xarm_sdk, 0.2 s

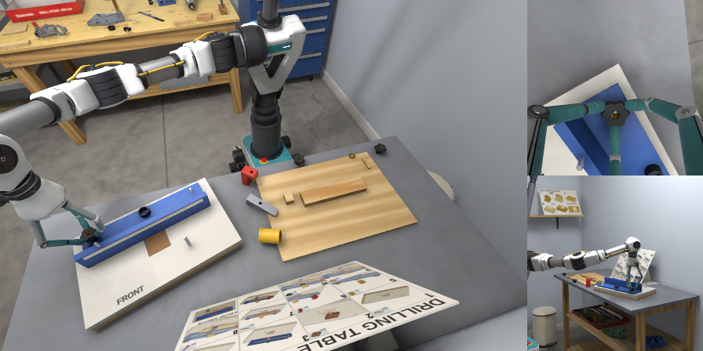R 555 -694 75, 0 0 -100, -67 74 0, 29, tips 0 -20 199, 18 10 199, -18 10 199. Base. Camera 963 -364 654, -57 20 -79, 36 93 -2
arm.set_servo_cartesian([554.7, -693.8, 75.4, 179.8, 0.0, -138.1])
arm.set_gripper_position(139)
arm.move_thumb(0.0, -20.5, 198.6)
arm.move_index(18.5, 9.7, 199.0)
arm.move_middle(-18.0, 10.4, 198.6)
base.move(0.0, 0.0, 0.0)

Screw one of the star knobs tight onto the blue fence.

arm.set_servo_cartesian([554.8, -693.6, 75.3, 179.8, -0.1, -175.8])
arm.set_gripper_position(67)
arm.move_thumb(0.0, -9.3, 195.5)
arm.move_index(1.6, 2.6, 193.1)
arm.move_middle(-4.5, 1.3, 193.8)
